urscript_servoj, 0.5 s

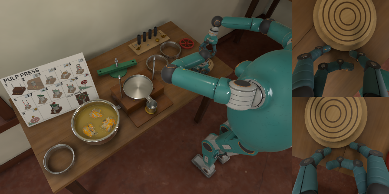R joints 67 50 -54 79 90 -82 18, 501 -185 16, -18 30 -94, 95 31 -8, 20, tips 0 -32 145, 12 31 146, -12 -21 107. L joints 84 38 -84 107 -120 59 -47, 418 -31 15, 16 -31 -94, -78 -62 7, 19, tips 0 31 145, 12 -31 146, -12 21 111. Torso joints 452. Base. Camera -94 847 1104, 43 -36 -83, -62 -79 2
servoj([1.1632, 0.8792, -0.9479, 1.3726, 1.5770, -1.4234, 0.3183]) # right
rq_move(215) # right
set_thumb([0.000, -0.032, 0.145]) # right
set_index([0.012, 0.031, 0.146]) # right
set_middle([-0.012, -0.021, 0.107]) # right
servoj([1.4663, 0.6603, -1.4745, 1.8731, -2.0873, 1.0382, -0.8282]) # left
rq_move(216) # left
set_thumb([0.000, 0.031, 0.145]) # left
set_index([0.012, -0.031, 0.146]) # left
set_middle([-0.012, 0.021, 0.111]) # left
set_torso([0.452])
set_base([0.000, 0.000, 0.0000])

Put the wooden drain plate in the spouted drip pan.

servoj([1.1628, 0.8706, -0.9510, 1.3908, 1.5737, -1.4211, 0.3412]) # right
rq_move(214) # right
set_thumb([0.000, -0.032, 0.146]) # right
set_middle([-0.012, -0.020, 0.107]) # right
servoj([1.4723, 0.6347, -1.4712, 1.8368, -2.0806, 1.0346, -0.8387]) # left
set_thumb([0.000, 0.031, 0.146]) # left
set_middle([-0.012, 0.021, 0.107]) # left
